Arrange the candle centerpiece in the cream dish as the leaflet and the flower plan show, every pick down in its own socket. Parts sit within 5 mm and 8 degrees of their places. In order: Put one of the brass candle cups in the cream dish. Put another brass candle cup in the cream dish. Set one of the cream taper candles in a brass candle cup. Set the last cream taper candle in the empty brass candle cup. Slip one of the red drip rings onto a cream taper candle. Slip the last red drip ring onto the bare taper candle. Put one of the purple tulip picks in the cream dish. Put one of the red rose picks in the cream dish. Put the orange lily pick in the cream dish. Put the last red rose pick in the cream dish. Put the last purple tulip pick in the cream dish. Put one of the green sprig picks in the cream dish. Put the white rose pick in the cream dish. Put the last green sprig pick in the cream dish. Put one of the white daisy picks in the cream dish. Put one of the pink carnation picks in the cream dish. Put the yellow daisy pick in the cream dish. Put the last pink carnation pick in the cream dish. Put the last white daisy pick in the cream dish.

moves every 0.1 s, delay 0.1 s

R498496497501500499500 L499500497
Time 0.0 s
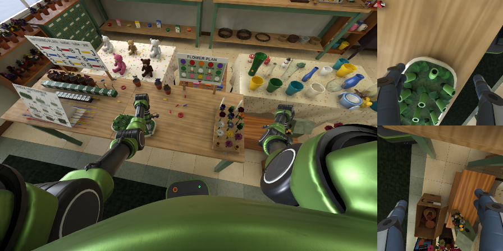C562 R642716341498600498490501599126t500425646i512574647m488574647e586631294 L421714364500600500511500401126t500575645i512426647m488426647e427631297 E494561

R500495499 E510498
E533493
E559487
E573484
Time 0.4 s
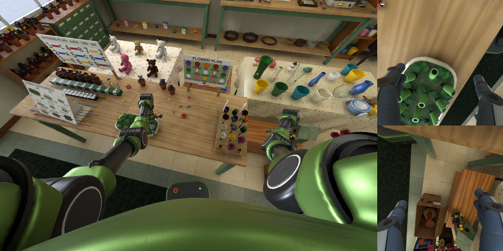C561 R650716330499600499497501600126t500425646i512574647m488574647e590631287 L431715368500600499504499400126t500575645i512426647m488426647e432631302 E498561

E563486
hold
hold
hold
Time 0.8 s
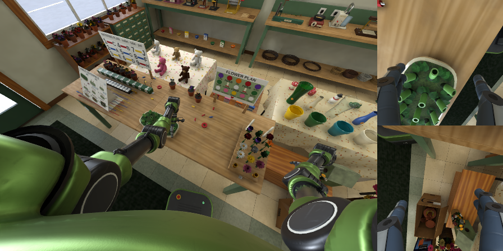C558 R669717288499600499521501598126t500425646i512574647m488574647e600632261 L466716379500600500479500402126t500575645i512426647m488426647e451632314 E512557

hold
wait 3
E494500
E473500
E441500
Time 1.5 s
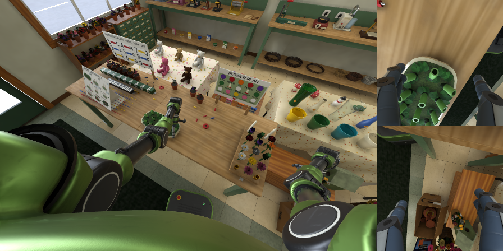C557 R669717289499600499521501598126t500425646i512574647m488574647e600632261 L466716379500600500479500402126t500575645i512426647m488426647e450632314 E512557

E407500
E381500
E366500
E367500
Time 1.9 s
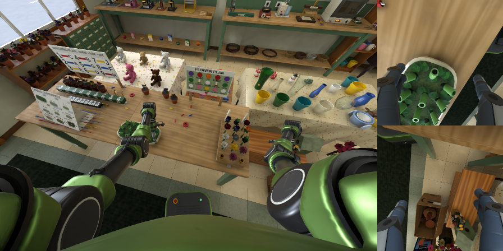C558 R642717341499600499489501599126t500425646i512574647m488574647e585632293 L421716362500600500511500401126t500575645i512426647m488426647e427632296 E493557

E382500
E411500
E447500
hold
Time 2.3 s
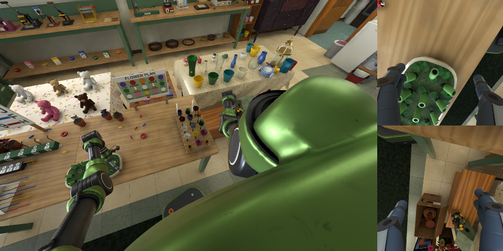C558 R567717400500600499441501581126t500425646i512574647m488574647e542632330 L365716307500600499560500420126t500575645i512426647m488426647e404632253 E463557

hold
hold
hold
hold
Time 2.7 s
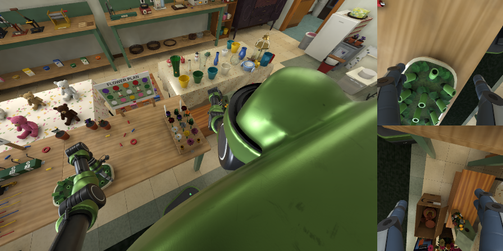C558 R553717405500600499434501575126t500425646i512574647m488574647e534632334 L359716296500600499566500425126t500575645i512426647m488426647e402632245 E458557

hold
R499491495501495500500t500505500i500495500m500495500 L497502491503499502500
R498484494501490500500t500512500i500488500m500488500 L493503485506497504500
R496478491502484501500 L489505477509495506500
R494476490502481501500t500511499i500490499m500490499 L488504472510495507500
R492479486502478501500t500511500i500489500m500489500 L490503466511494508500
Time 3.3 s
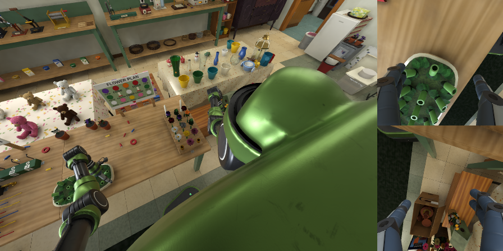C558 R552713405499600500427500568111t500435646i512563647m488563647e533637328 L357716292496600505568506427126t500575645i512426647m488426647e405637239 E458557

R491481486503477500500t500511500i500489500m500489500 L491501459512494509500
R489483484503477500500t500512500i500488500m500488500 L494500450514493509500
R488483483503477501500t500511500i500489500m500489500 L498500443515493509500
R487485481503477501500t500511500i500488500m500488500 L505503437516493508500
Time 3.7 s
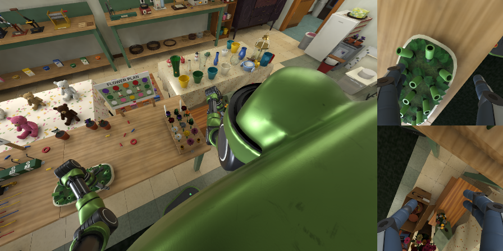C558 R549706401498600503412497547085t500448646i512551647m488551647e530644318 L353717281486597518572523434126t500575645i512426647m488426647e414647224 E458557

R486486480503477501500t500512500i500488500m500488500 L511507435515493506500
R485488478503477501500t500512500i500488500m500488500 L519514438512494501500
R484489478502477501500t500512500i500489500m500489500 L526521443508495496500
R483491477502477500500t500507499i500495499m500495499 L532528451505497491500
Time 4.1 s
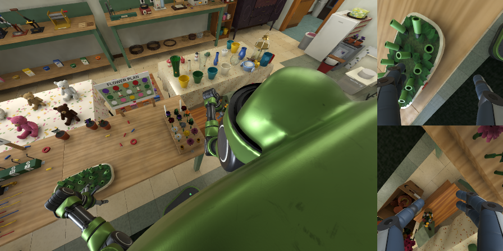C558 R544701396496600505402495521058t500462646i512537647m488537647e528650307 L356719260477591534575538446126t500575645i512426647m488426647e431655206 E458557

R482493477502477500500t500503500i500497500m500497500 L536533457503497487500
R482494476503477501500t500506499i500495499m500495499 L539537463502498486500
R482495476503477501500t500514496i500489498m500489498 L540540466502498487500
R482497475503477501500t500503500i500498500m500498500 L541543468502499488500
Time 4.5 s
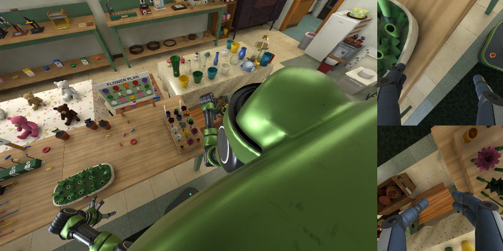C558 R538698388494600506400494493044t500470645i512531646m488531646e527654295 L368729245488592538581531451126t500575645i512426647m488426647e440656201 E458557

R482498475503477501500t500496501i500502501m500502501 L541544470502498490500
R482500475503477501500 L542544472502498490500
R482501476502477501500 L543543473502497491500
R482503476502477501500 L544542473502496490500
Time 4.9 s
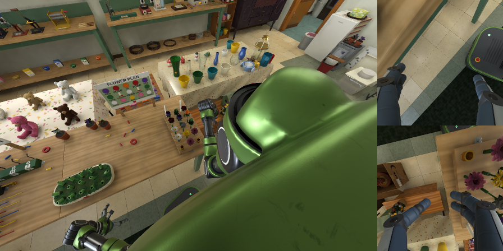C558 R531697381491599507406494466039t500472645i512528647m488528647e527656282 L382743235499592540586522453126t500575645i512426647m488426647e445656199 E458557

R482504476502477502500 L545540473502495490500
R483506476503477502500 L547539473501494489500
R483507477503477502500 L548538474501493489500
R484508477503477501500 L549537474501492490500
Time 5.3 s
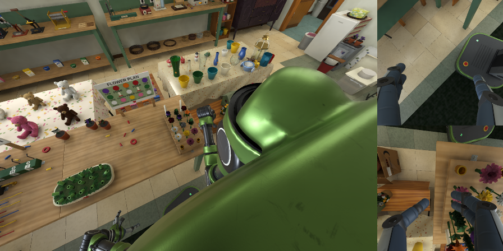C558 R525699373487599507419494441041t500470645i512529647m488529647e528656271 L398757227508590543590512458126t500575645i512426647m488426647e448656198 E458557

R484510478502477501500 L550535474501490492500
R485512479502477501500 L552533474501488495500
R486514481502477501500 L551530474500486498500
R487516482503477501500 L545525477498487500500
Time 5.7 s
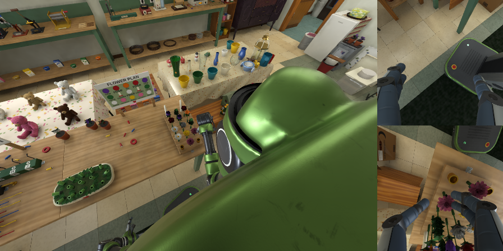C558 R520702366485599505438495421041t500470645i512529647m488529647e529656261 L415769218512588546595503469126t500575645i512426647m488426647e449656199 E458557

R489517483503478502500 L537519481498490500500
R490519484503478502500 L522512487498494500500
R492520486503479501500
R493521490504481501500 L502503496
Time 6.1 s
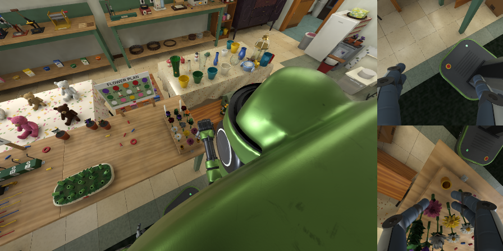C558 R515707361482598503462496408041t500470645i512529647m488529647e530655254 L429776212506588546598503482126t500575645i512426647m488426647e454656202 E458557

R495520492504485501500
R498515495
hold
hold
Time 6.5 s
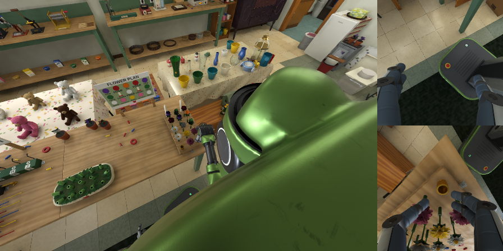C558 R514714359481598504480500402041t500470645i512529647m488529647e530654250 L429776212506589546598503482126t500575645i512426647m488426647e455656202 E458557

hold
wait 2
R499500498
R499500497
hold
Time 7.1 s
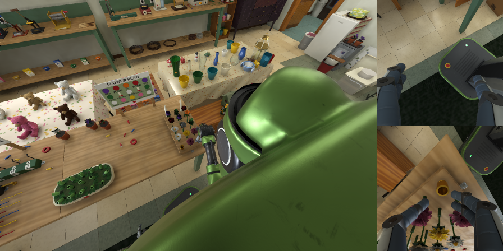C558 R514715358480598504481500402041t500470645i512529647m488529647e530654250 L429776212506589545598503482126t500575645i512426647m488426647e455656202 E458557

hold
hold
R501507495
R503513492500499500500
R503519492
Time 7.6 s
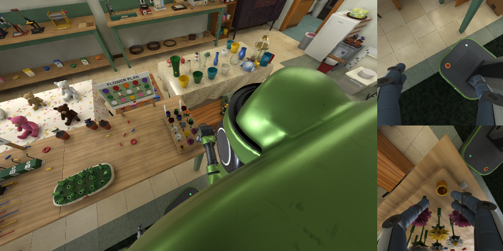C558 R514715358480598504481500402041t500470645i512529647m488529647e530654249 L429776212506589545598503482126t500575645i512426647m488426647e454656202 E458557

R502520495
R500521497
R500519499
R500514498
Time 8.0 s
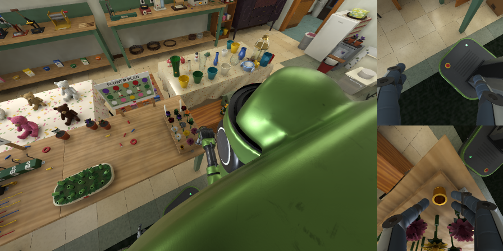C558 R514721356480598504482500402041t500470645i512529647m488529647e530653249 L429776212506589545598503482126t500575645i512426647m488426647e454656202 E458557

hold
hold
hold
hold
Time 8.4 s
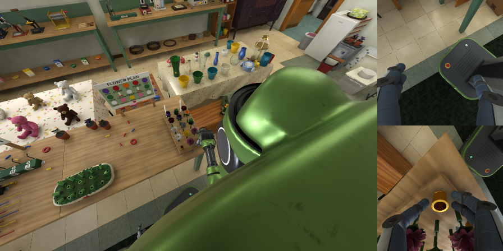C558 R514725356480598504481500402041t500470645i512529647m488529647e530654249 L429776212506589545598503482126t500575645i512426647m488426647e455656202 E458557

hold
Rt500505500i500495500m500495500
hold
Rt500505500i500495500m500495500
Rt500505500i500495500m500495500
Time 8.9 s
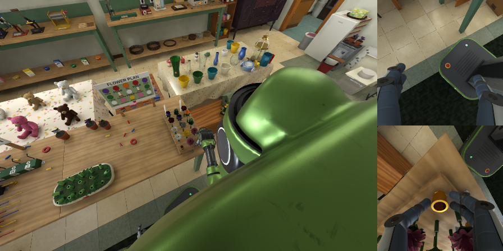C558 R514725356480598504481500402034t500474645i512525647m488525647e530654249 L429776212506589545598503482126t500575645i512426647m488426647e454656202 E458557

Rt500505500i500495500m500495500
Rt500505500i500495500m500495500
Rt500499500i500495500m500495500
Rt500499500i500499500m500495500
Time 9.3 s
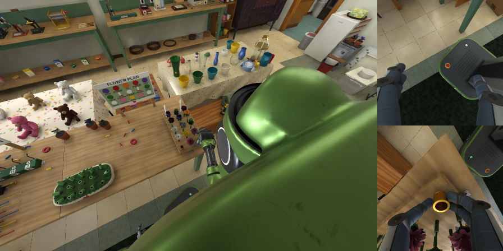C558 R514725356480598504481500402024t500478646i512520647m488519647e530654249 L429776212506589545598503482126t500575645i512426647m488426647e454656202 E458557

Rm500494500
Rm500498500
Rt500506498i500495498m500497498
Rt500511496i500491497m500494497
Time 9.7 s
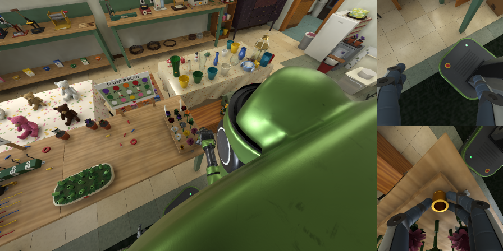C558 R514725356480598504481500402024t500477646i512520647m488517647e530654249 L429776212506589545598503482126t500575645i512426647m488426647e454656202 E458557

Rt500515495i500489496m500490496
Rt500510497i500492498m500492498
R500494499
R500483499m500492497
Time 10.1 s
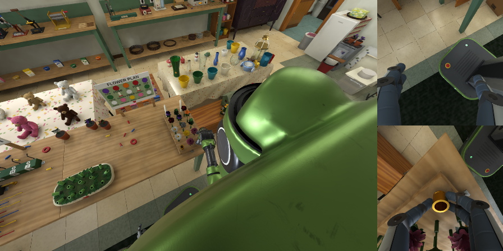C558 R514725356480598504481500402021t500479645i512518646m488517647e530654249 L429776212506589545598503482126t500575645i512426647m488426647e454656202 E458557

R499471499i500491497
R497463500500501499500
R492457503499502499500
R483451507497505499500t500511497i500491497m500491497
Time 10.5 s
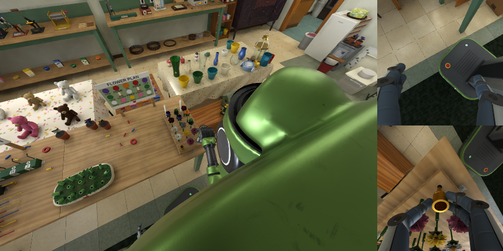C558 R514715357481598504481500402021t500479645i512518646m488516646e530653248 L429776212506589545598503482126t500575645i512426647m488426647e454656202 E458557

R473447506498508500500t500512496i500489497m500490497
R464448500502511500500t500511496i500491497m500491497
R457455489504512501500t500512496i500489497m500490497
R453466477506512502500t500513495i500488496m500489496
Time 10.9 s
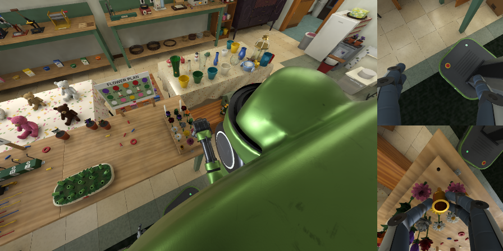C558 R505697358482598505471500404020t500479645i512518646m488516646e533654252 L429776212506589545598503482126t500575645i512426647m488426647e454656202 E458557

R450480466504511503500
R449495459502512503500
R449507457499513503500
R449516457498513502500
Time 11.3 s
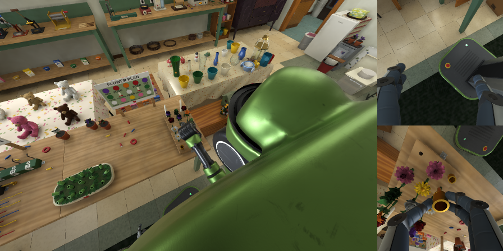C558 R488691348481597513458504409020t500480645i512518646m488516646e541654253 L429776212506589545598503482126t500575645i512426647m488426647e454656202 E458557

R448519458497513501500
R447519459496513500500
R451514463496511499500
R458508469497509499500
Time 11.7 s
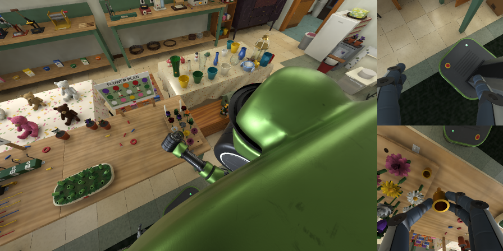C558 R470696335482597513444501417020t500480645i512518646m488516646e543655261 L429776212506589545598503482126t500575645i512426647m488426647e454656202 E458557

R470503478498506499500
hold
R494501494
Rt500508498i500492497m500492497
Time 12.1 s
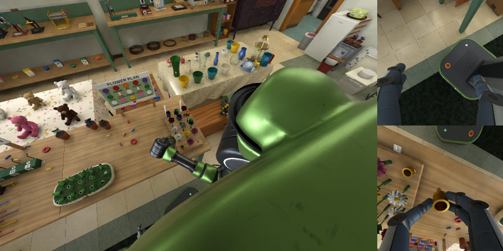C558 R462697328484598513439501421020t500480644i512518646m488516646e537656268 L430776212506589545598503482126t500575645i512426647m488426647e455656202 E458557

hold
L500502498
Rt500509497 B501500501
R499500498 B505504507
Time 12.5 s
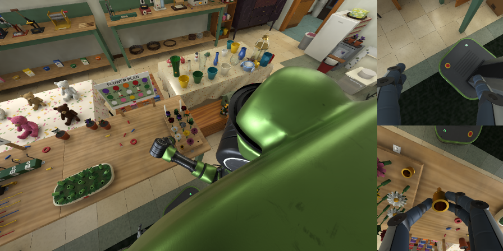C558 R461698328484598513439500421021t500479645i512518646m488516646e537656268 L429776212506589545598503482126t500575645i512426647m488426647e455656202 E458557

B513512518
B523521531
B532528543
B538535553
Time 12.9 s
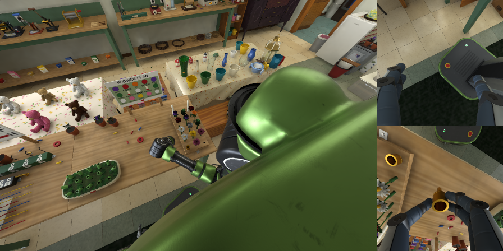C558 R459697328483598513439500421021t500479645i512518646m488516646e533656269 L427776212505589545598503482126t500575645i512426647m488426647e451656202 E458557

B543540560
B545543564
B545544565
B543543564
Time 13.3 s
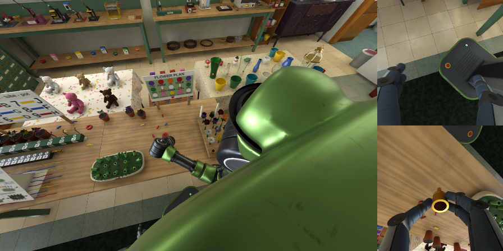C558 R462698327484598512439500421021t500479645i512518646m488516646e542656266 L430776211506589545598502482126t500575645i512426647m488426647e459656201 E458557

B539540560
B535534552
B530527541
B523519529
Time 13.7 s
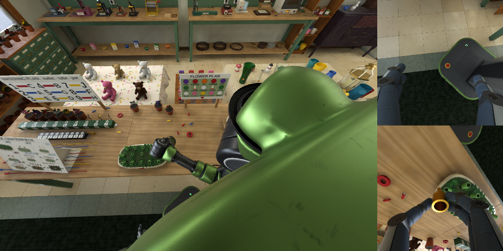C558 R462697328484598513439500421021t500479645i512518646m488516646e539656268 L431776212506589546598502482126t500575645i512426647m488426647e457656203 E458557

B513510516
hold
hold
hold
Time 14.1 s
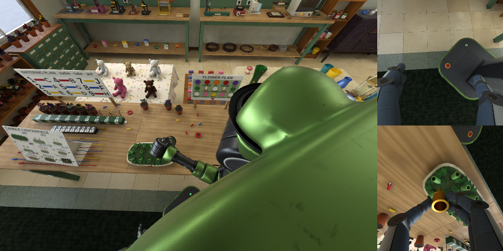C558 R463698328484598512439500421021t500479645i512518646m488516646e539656267 L431776212506589545598502482126t500575645i512426647m488426647e457656202 E458557

hold
hold
hold
hold
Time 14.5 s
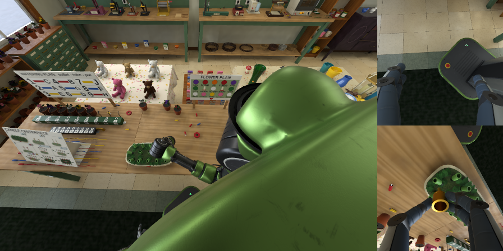C558 R461697328484598512439500421021t500479645i512518646m488516646e536656268 L429776212506589545598503482126t500575645i512426647m488426647e454656202 E458557

hold
hold
hold
hold
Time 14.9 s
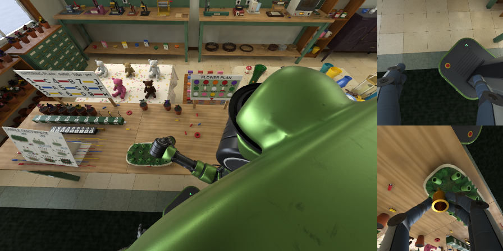C558 R461697328484598512439500421021t500479645i512518646m488516646e537656268 L430776212506589545598503482126t500575645i512426647m488426647e455656202 E458557

hold
R495492498 L500502498
R490486499 L500502498
R482487499
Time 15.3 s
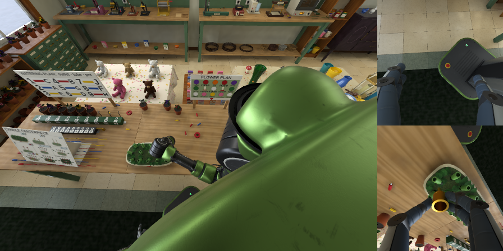C558 R460695328484598512439500421021t500479645i512518646m488516646e536656269 L430776212506589545598503482126t500575645i512426647m488426647e455656202 E458557

R473496500
R462509500
R456518501500499500500
R459523500t500510497i500491497
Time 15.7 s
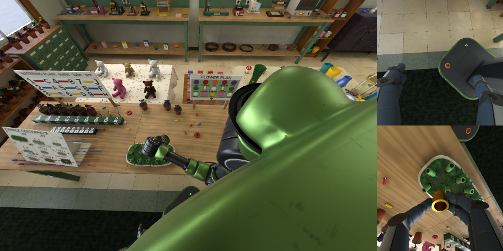C558 R449696329484598512439500421021t500479645i512518646m488516646e525656273 L430776212506589545598503482126t500575645i512426647m488426647e455656202 E458557

R468523500t500512496i500490496m500491497
R482516499t500513496i500489496m500490497
R493508498t500514495i500488496m500490496
Rt500511496i500490497m500492497
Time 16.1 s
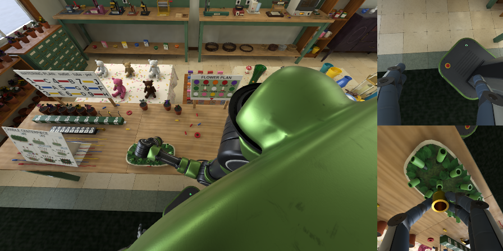C558 R441702329484598512439500420020t500479645i512517646m488516646e520656275 L430776212506589545598503482126t500575645i512426647m488426647e456656202 E458557

Rt500509497i500492497m500493497
hold
hold
R499502499499500500500m500493498
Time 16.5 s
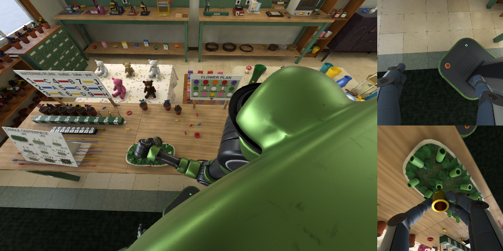C558 R441702329484598512439500420021t500479645i512518646m488516646e519656275 L430776212506589545598503482126t500575645i512426647m488426647e455656202 E458557

R498503500
R498505501498500500500
R498506502498500500500
R499506502498500500500
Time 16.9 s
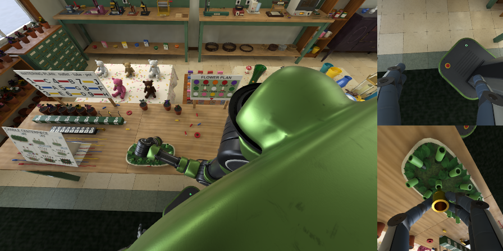C558 R440704330484598511440498420021t500479645i512518646m488516646e519656276 L430776212506589545598503482126t500575645i512426647m488426647e455656202 E458557

R499506501
R499507499
R499508498
R499508498
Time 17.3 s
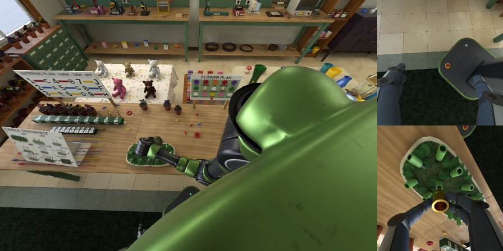C558 R440706331484598509439497420021t500479645i512518646m488516646e518656276 L430776212506589545598503482126t500575645i512426647m488426647e455656202 E458557

R500507498
R500507498
R500508498
R500508498
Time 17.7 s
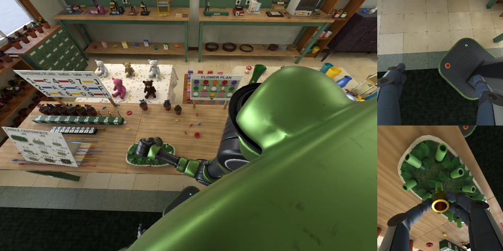C558 R440708331484598509440497420021t500479645i512518646m488516646e518656276 L430776212506589545598503482126t500575645i512426647m488426647e455656202 E458557

R500507498
R500507498
R500508498
R500508498
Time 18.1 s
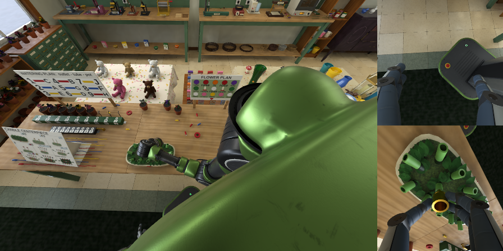C558 R440711331484598509439497420021t500479645i512518646m488516646e518656276 L430776212506589545598503482126t500575645i512426647m488426647e455656202 E458557

R500508498
R500507498
R500506498
R500504498
